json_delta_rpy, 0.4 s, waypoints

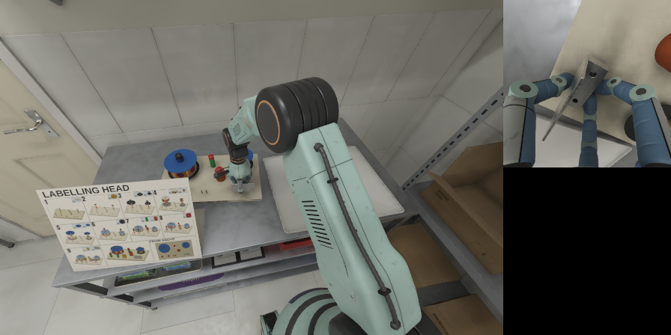R 517 139 892, -7 0 -100, 98 -17 -7, 23, tips 0 -27 147, 12 11 143, -11 11 143. Base. Head -12 50. Camera 45 194 1564, 63 -14 -76, -21 -98 0

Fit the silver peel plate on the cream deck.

{"arm": {"position": {"x": 0.2, "y": 0.0, "z": -8.8}, "grip": 0.06, "thumb": {"thumb_x": 0.0, "thumb_y": 14.6, "thumb_z": -5.8}, "index": {"index_x": -4.0, "index_y": -6.9, "index_z": -3.0}, "middle": {"middle_x": 5.6, "middle_y": -8.7, "middle_z": -4.4}}, "base": {"forward": 0.0, "left": 0.2, "turn_left": 0.0}}
